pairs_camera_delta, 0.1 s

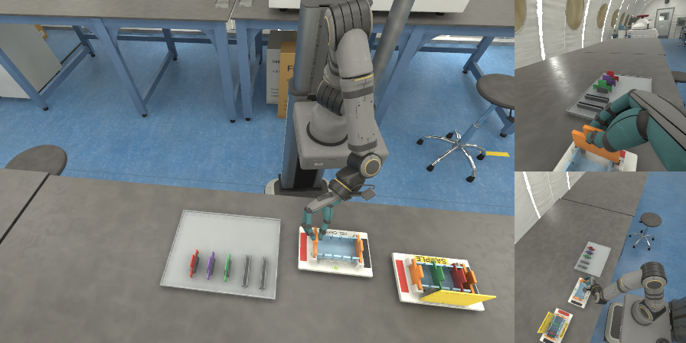R 150 162 663, -4 99 11, -100 -4 6, 2, tips 13 33 105, 18 48 105, 4 47 104. Camera 1576, -2 -59 -81

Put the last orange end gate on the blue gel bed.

position x=+0 y=+1 z=+1 rotation rx=+0.0 ry=+0.0 rz=-0.1 grip=-2 thumb thumb_x=+0 thumb_y=+8 thumb_z=-3 index index_x=+0 index_y=-4 index_z=-1 middle middle_x=+0 middle_y=-4 middle_z=-2
